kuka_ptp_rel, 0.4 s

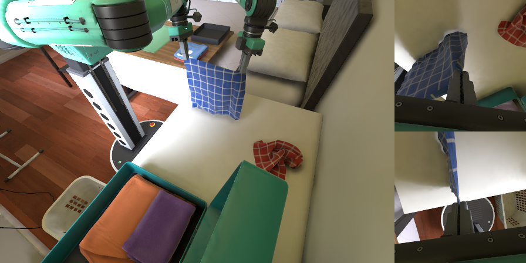R joints 93 -8 -97 102 85 -95 -72, 405 139 1049, 18 -18 -97, 0 -98 18, 2. L joints 87 33 -89 83 97 -83 -86, 659 141 1048, -7 -19 -98, 70 -71 9, 2. Torso joints 725. Base. Camera 809 -469 1450, -33 52 -79, 88 46 -6

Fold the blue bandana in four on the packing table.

R: PTP_REL {A1 -0.56, A2 3.97, A3 -1.34, A4 4.76, A5 -1.34, A6 0.68, A7 1.48}
R: GRIP(3.5)
L: PTP_REL {A1 -0.17, A2 -3.39, A3 -1.30, A4 -1.10, A5 -0.29, A6 1.67, A7 2.12}
L: GRIP(4.4)
